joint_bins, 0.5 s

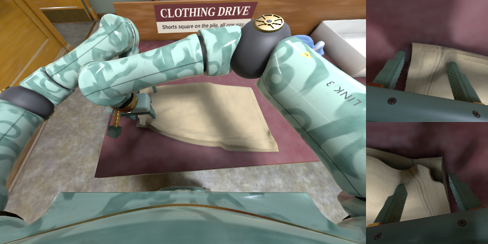R joints 107 -16 -99 86 114 -104 132, 423 144 28, 22 -6 -97, -5 100 -7, 65. L joints 79 31 -61 96 117 -130 -73, 551 155 23, 1 -5 -100, 5 -100 5, 65. Torso joints 195. Base. Head 0 62. Camera 197 0 408, 47 0 -88, 0 -100 0

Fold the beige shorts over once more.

125 128 126 127 125 130 127 151 125 127 129 127 124 130 126 152 128 128 128 128 128 128
